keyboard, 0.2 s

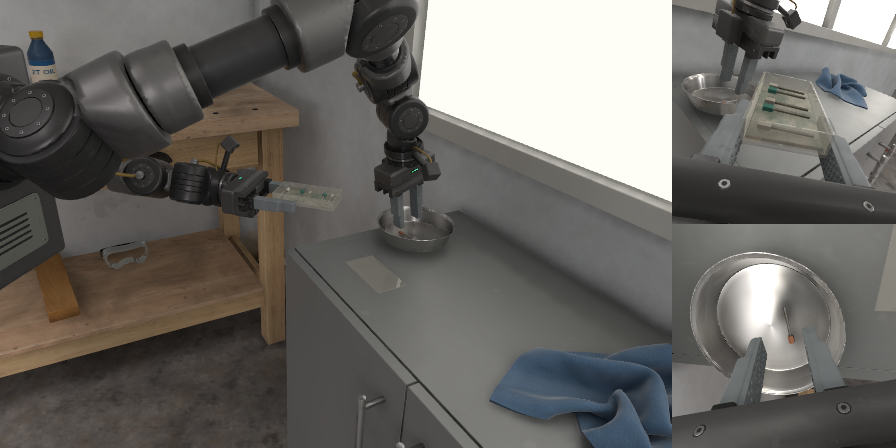R 149 442 926, 15 98 12, -76 19 -62, 34. L -61 399 894, 96 0 -27, -27 0 -96, 57. Camera 503, 1 45 89, 100 -3 0

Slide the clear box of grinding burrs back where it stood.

R> a13 r42 s4 k1 q3 z29 L> x10
